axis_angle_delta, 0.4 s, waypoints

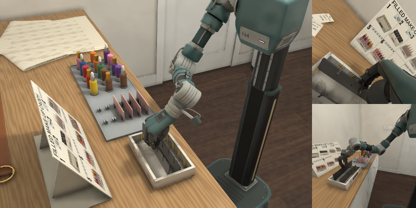R 584 7 91, 2 -12 -99, 97 -24 5, 0, tips 15 40 124, 24 54 125, 7 54 125, -10 43 56, -22 42 51. Base. Camera 1141 661 913, -52 -61 -60, -77 64 2

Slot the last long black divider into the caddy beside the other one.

position: -0.1 0.1 -0.4; rotation: 0.77 -0.55 -0.32 1.6; thumb: 0.1 0.9 -0.3; index: -0.1 -0.4 -0.2; middle: -0.1 -0.4 -0.2; ring: 0.0 -0.1 0.0; little: 0.1 0.0 0.0
base: 0.0 0.0 0.0
